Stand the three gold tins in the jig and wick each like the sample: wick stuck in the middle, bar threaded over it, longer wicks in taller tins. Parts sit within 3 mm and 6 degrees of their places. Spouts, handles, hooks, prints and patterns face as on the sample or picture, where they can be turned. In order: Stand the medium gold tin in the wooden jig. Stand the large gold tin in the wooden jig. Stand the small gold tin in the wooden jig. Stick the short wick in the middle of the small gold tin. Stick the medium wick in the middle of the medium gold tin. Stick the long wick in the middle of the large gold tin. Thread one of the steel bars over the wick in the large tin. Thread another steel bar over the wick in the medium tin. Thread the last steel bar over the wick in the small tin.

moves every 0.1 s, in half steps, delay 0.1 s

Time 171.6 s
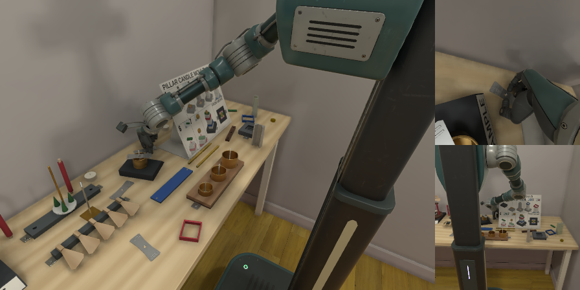C533 R443636437502600501445500583009t518529607i518563608m507544568r490540560l479540554e523547442

R500486497m500500497r500501498l500501498
R497472497
R499464496
R499462496m500501499r500502499
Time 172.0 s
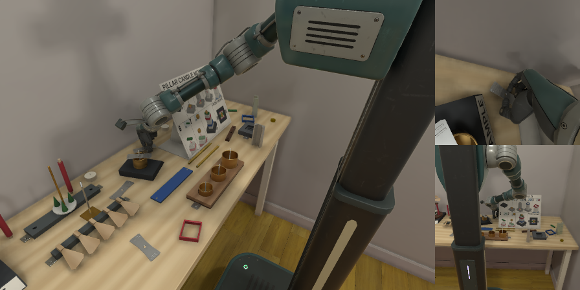C533 R442632436503600501445500583009t518530606i518563608m507544565r490541558l478541552e524546445

R499466496
R499480496
hold
hold
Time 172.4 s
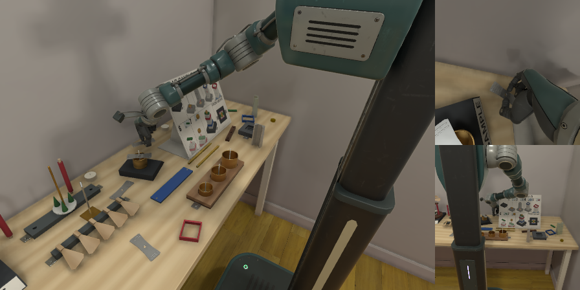C533 R442627436502600501445500584009t518530606i518563608m507545564r490543557l478541552e524545446

hold
hold
hold
R500498497
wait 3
R496480487e491490502
R492460477501502501500e486486505
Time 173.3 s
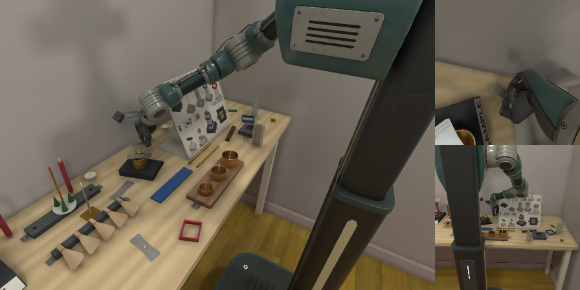C533 R442626435503600501445500583009t518530606i518563608m507545564r490543557l478541552e524544447

R487442468503504500500e483484502
R489432461501504499500e482484501
R496430455500506500500e484484501
R512436451500510500500
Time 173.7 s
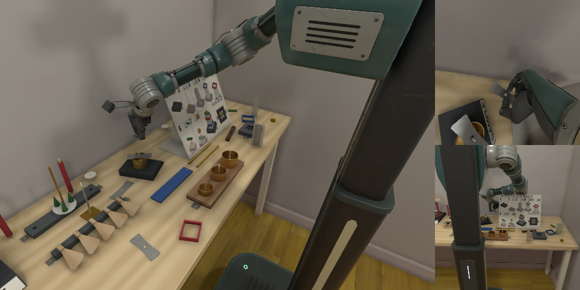C533 R440614429502600502447500585009t518530606i518563608m507545564r490543557l478541552e521541447

R539450442497516500500t499501499i501495497
R564462436494520503500
R585478436496526504500e527526497
R594490443496528504500e531530496
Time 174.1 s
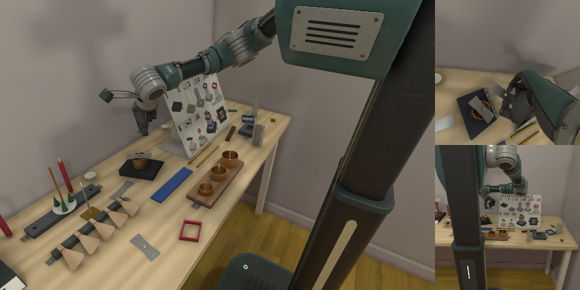C533 R449604417501600499458501591010t518529607i518563608m507545564r490543557l478541552e522542447

R601498453494532503500e543534496
R608502466491534502500e554536497
R610508483493536501500e565534503
R610512499493538501500e572530507
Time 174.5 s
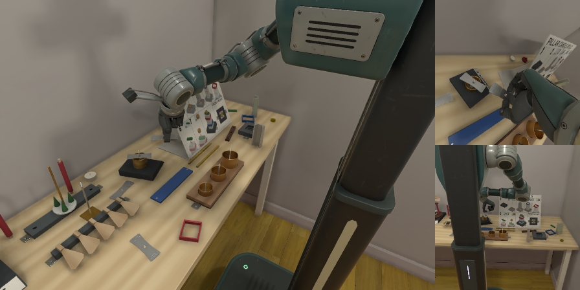C533 R474604408497600494483505598010t518529607i518563608m507545564r490543557l478541552e534551446

R607514510492538500500e571516519
R604514516493538498500e560494532
R604516519493538498500e555484539
R604516519493538498500e567488534
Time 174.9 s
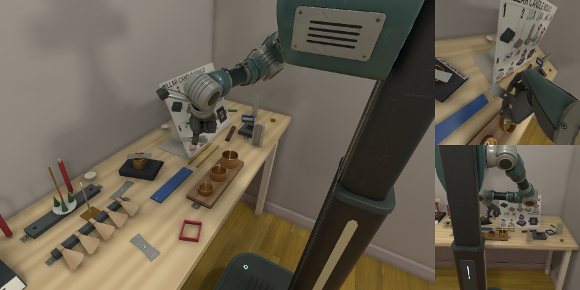C533 R496607411494599490512511599010t517529607i518563608m507545564r490543557l478541552e548551452

R604514519493538498500e582494525
R600512517494538500500e588492519
R590516515494532500500e580488516
R576518512494526500500e567486514
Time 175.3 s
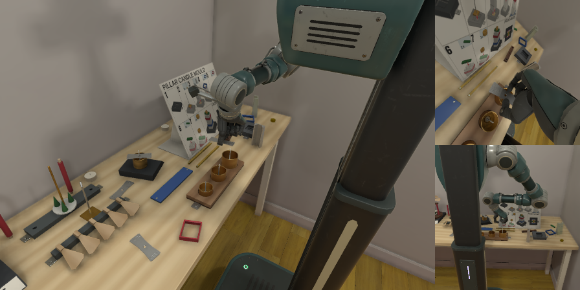C533 R515609415491599488535515593010t517529607i518563608m507545564r490543557l478541552e561550456

R549520506496518498500
R527520503499510499500
R511512500500504500500
R504504499
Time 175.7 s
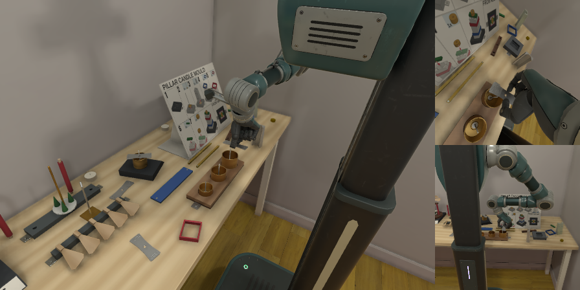C533 R524614416490599486545517587010t517529607i518563608m507545564r490543557l478541552e572549458

hold
hold
hold
R487502495500502500500
R476504492500504500500
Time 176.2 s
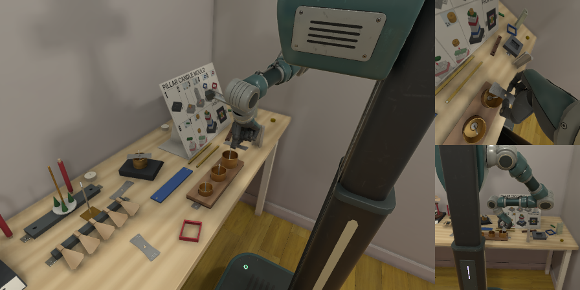C533 R523614416490599486546517587010t517529607i518563608m507545564r490543557l478541552e571549457

R478506493500504500500
R487508495
R497512497
R500512497
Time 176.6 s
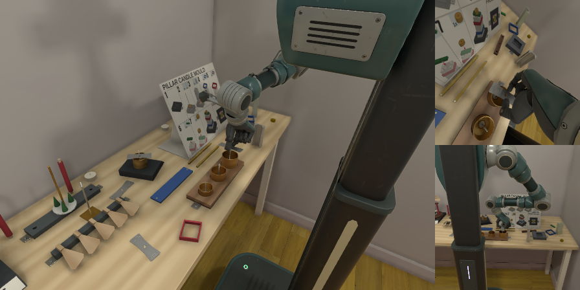C533 R520615416489598486547517586010t517529607i518563608m507545564r490543557l478541552e569551456

Rt500503498i500496499
hold
hold
R501508499
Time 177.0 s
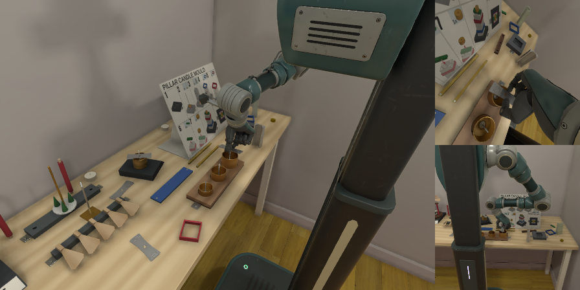C533 R520617416490599486547517586009t518530607i518563608m507545564r490543557l478541552e569551455

R501518499
R503520497
R500516497
R500512497
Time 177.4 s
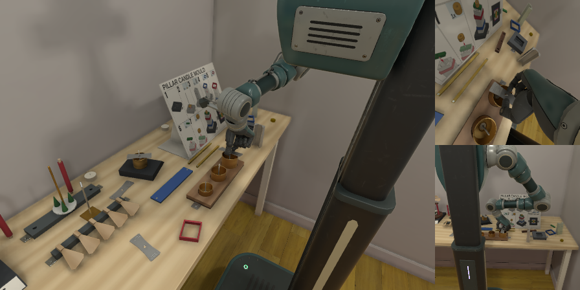C533 R520620416490599486547517586009t518530607i518563608m507545564r490543557l478541552e569552455

R500508497
R501504499
hold
hold
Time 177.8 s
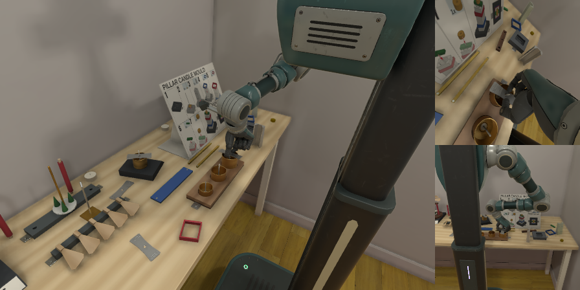C533 R520622416490598486547517586009t518530607i518563608m507545564r490543557l478541552e570552454

hold
Rt500501499i501497498
Rt499500500i500499500
Rt500499500i500501500
Rt500498500i500502500
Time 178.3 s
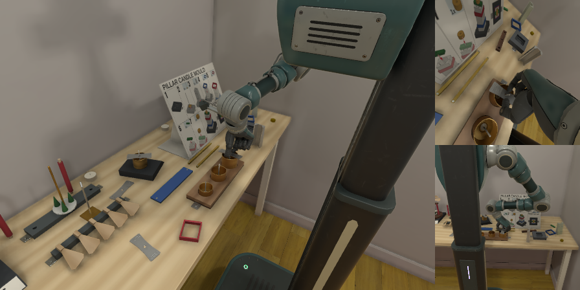C533 R520622416490598486547517586010t517529607i518563608m507545564r490543557l478541552e570552454

Rt500497500i500503500
Rt500497500i500504500m500499505r500500503l500499503
Rm500499507r500500504
Rm500499507r500498506
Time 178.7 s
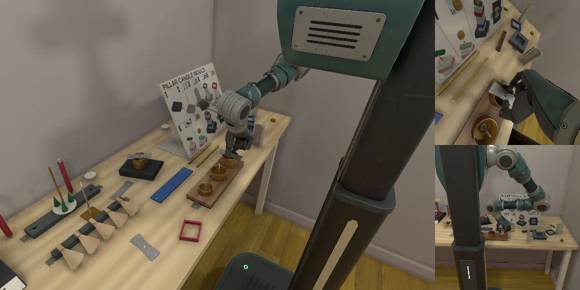C533 R520622416490598486547517586014t518526607i518567608m507544567r490543559l478540554e570552454

R500498497m500500505r500498505l500500502
R500494497
Rl500500502
Rm500500501r500500502
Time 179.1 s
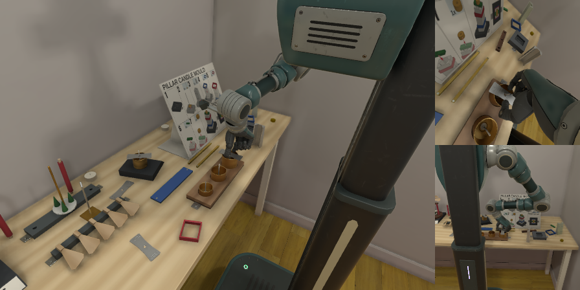C533 R520621416489598486547517586015t518526607i518568608m507543573r490541564l478540556e570552454

Ri500500499l500500502
hold
Rl501499502
R501488499m500500501
R500468500e498488513
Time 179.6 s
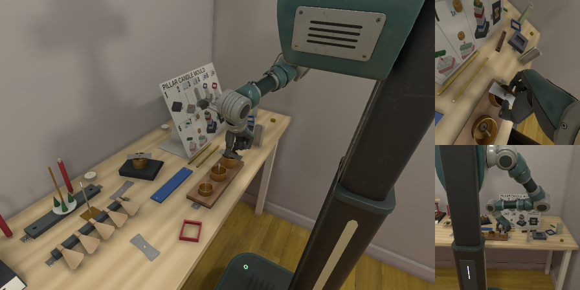C533 R520621416490598486547517586015t518526607i518568607m507543574r490541566l478540559e570552454

R487454498500494500500e485488514
R465452491503482500500e466494507
R447462481504472502500t499497500i499503500
R437482473504466502500
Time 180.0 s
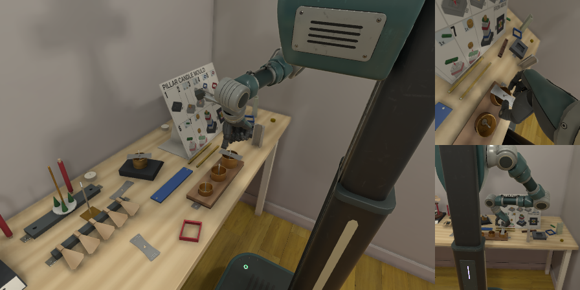C533 R515612415490599486540516590015t518526607i518568607m507543574r490541566l479539559e566550456

R436498472504464502500i499503500
R436504472504462502500
R439504472506462500500e441498489
R439506472506462500500e442494491
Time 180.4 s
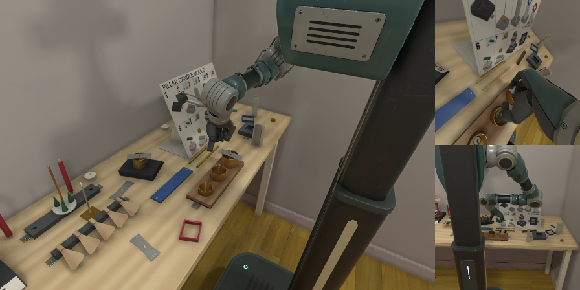C533 R502611409493599487514514598020t517523607i517571608m507543574r490541566l479539559e554552453

R440506473504462502500e448492491
R443504474504462502500e452492492
R443504474504462502500e454490491
R442504472504462502500e455488490
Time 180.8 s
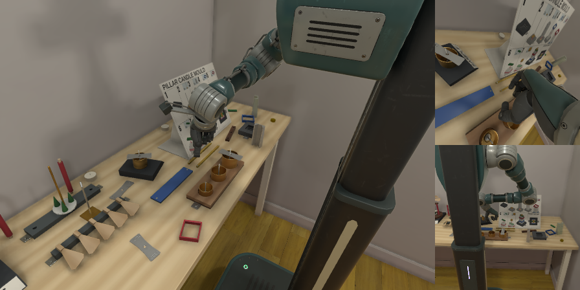C533 R489613404497599489486511598020t517523607i517571608m507543574r490541566l479539559e542551451

R443504474504462502500e456488491
R443504474504462502500e458486493
R443504474504462502500
R443504474504462502500
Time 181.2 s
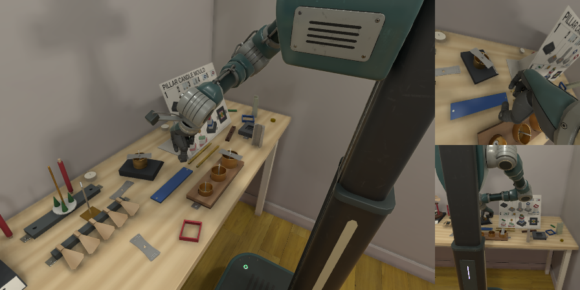C533 R477614399499600491459507591020t517523607i517571608m507543574r490541566l479539559e532548448

R443504474504462502500
R443504474504462502500
R443504474504462502500e461480490
R442504472504462502500e459478488
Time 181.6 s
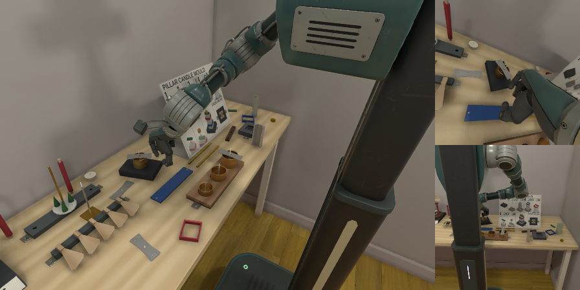C533 R463615393501600495432504573020t517523607i517571608m507543574r490541566l479539559e522544445

R439504472504462502500e462480486
R439506472504462502500e465482483
R438510470504462502500e465484480
R436516472504464502500e466486474
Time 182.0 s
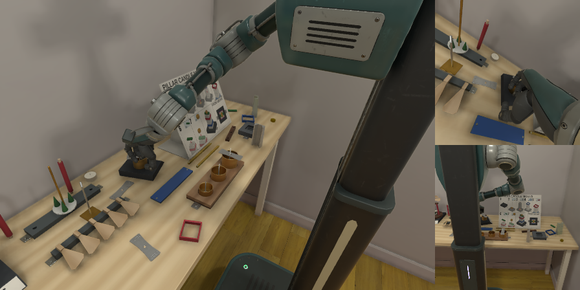C533 R451616388501600498416502554020t517523607i517571608m507543574r490541566l479539559e516541442

R442528475503468503500e470494470
R450544481501474501500
R468550489501484501500
R485542495501492501500
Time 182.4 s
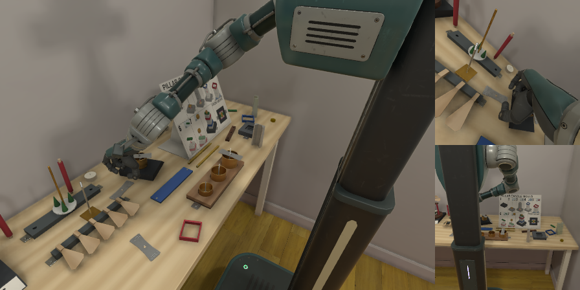C533 R439624384501600500406501535020t517523607i517571608m507543574r490541566l479539559e509540436

R496528498
R500512500
hold
hold
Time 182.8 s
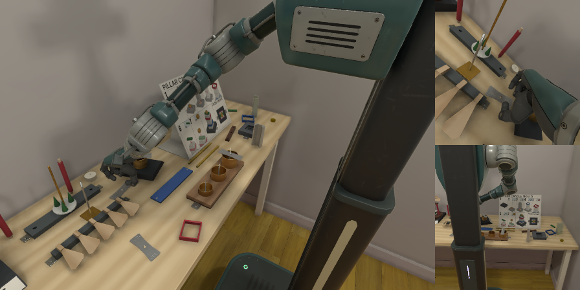C533 R438629384500600500406500533020t517523607i517571608m507543574r490541566l479539559e509542432

R500516500
R501530501
R501530501
R500522500
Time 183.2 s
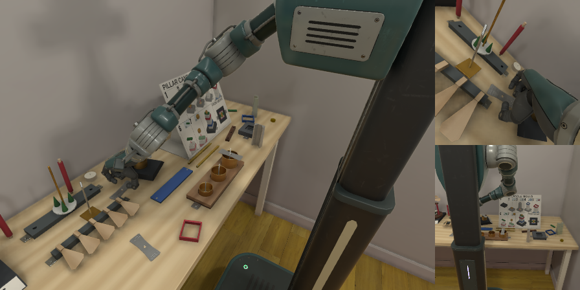C533 R438633384500600500406500533020t517523607i517571608m507543574r490541566l479539559e510544431

R500518500e496502490
R501516499
hold
hold
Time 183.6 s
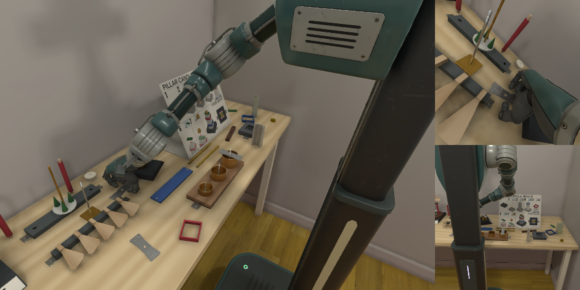C533 R437636385500600500406500533020t517523606i517571607m507543574r490541566l479539559e510545429

Rt500503500i500498501
Rt501505500i501496501
Ri501495501
Ri501495500
Ri500495500
